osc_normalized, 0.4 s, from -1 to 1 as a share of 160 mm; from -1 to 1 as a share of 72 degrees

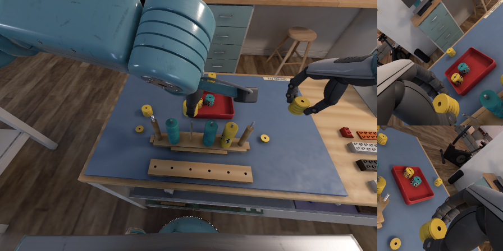R 419 -269 200, 0 -1 -100, 90 43 0, 28, tips 16 25 124, 24 68 125, 7 68 125. L 413 -7 199, 0 1 -100, -100 8 0, 28, tips 15 -26 124, 24 -67 125, 6 -69 125. Base. Head 0 56. Camera 170 0 474, 56 0 -83, 0 -100 0

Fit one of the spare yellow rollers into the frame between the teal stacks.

[0.000, 0.000, 0.000, 0.000, 0.000, 0.000, 0.73, 0.000, 0.000, 0.000, 0.000, 0.000, 0.000, 0.000, 0.000, 0.000, -0.015, -0.025, -0.239, 0.000, 0.000, 0.000, 0.74, 0.000, 0.000, 0.000, 0.000, 0.000, 0.000, 0.000, 0.000, 0.000, 0.000, 0.000, 0.000, 0.000, 0.000]
